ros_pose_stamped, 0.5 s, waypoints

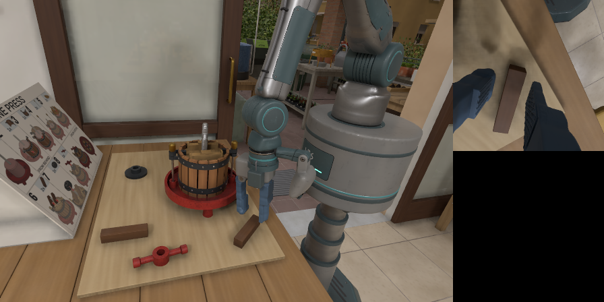R 446 167 58, -7 9 -99, -60 79 11, 40. Base. Camera 730 584 466, -35 -82 -44, -93 36 7
pose: {position: {x: 0.4458, y: 0.1668, z: 0.0580}, orientation: {x: 0.318, y: -0.946, z: -0.055, w: 0.017}}
gripper: {position: 0.0397}
base: {forward: 0.0000, left: 0.0000, turn_left: 0.000}

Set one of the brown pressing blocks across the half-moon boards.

pose: {position: {x: 0.4478, y: 0.1633, z: 0.0308}, orientation: {x: 0.314, y: -0.948, z: -0.055, w: 0.018}}
